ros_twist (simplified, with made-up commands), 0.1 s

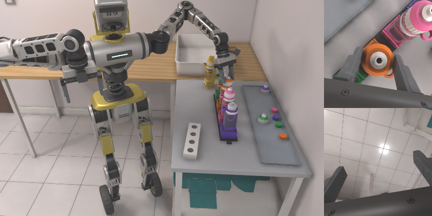R 348 -204 365, 0 0 -100, 0 100 0, 110. L 236 522 196, 42 5 -91, 12 -99 0, 49. Base. Camera 1237 -276 903, -75 32 -58, 40 92 -2

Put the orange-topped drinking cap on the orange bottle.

right_twist: {linear: {x: 0.000, y: 0.000, z: 0.000}, angular: {x: 0.00, y: 0.00, z: 0.00}}
right_gripper: {position: 0.110}
left_twist: {linear: {x: 0.000, y: 0.000, z: 0.000}, angular: {x: 0.00, y: 0.00, z: 0.00}}
left_gripper: {position: 0.064}
cmd_vel: {linear: {x: 0.000, y: 0.000}, angular: {z: 0.00}}
